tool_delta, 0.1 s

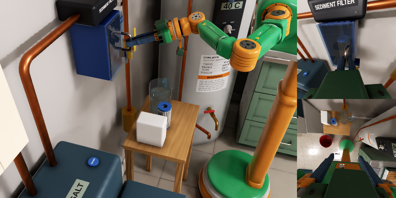R 315 381 1058, 0 100 0, 30 0 96, 80. L -55 472 857, -95 31 -1, -1 0 100, 10. Camera 1593, 1 64 77, 100 -1 0

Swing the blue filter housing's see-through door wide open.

R501500500500500500500 L498493494494500502490
